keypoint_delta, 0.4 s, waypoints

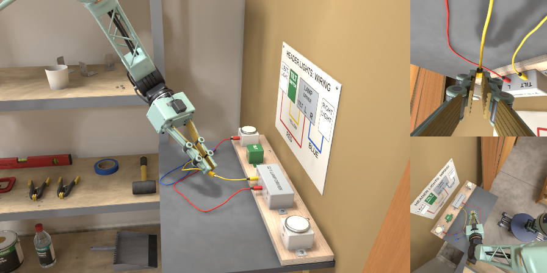R 4 588 961, 56 58 -59, 72 1 69, 10. Camera 689, 0 46 89, 100 0 0

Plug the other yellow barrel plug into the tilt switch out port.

R501499546566501580535500576
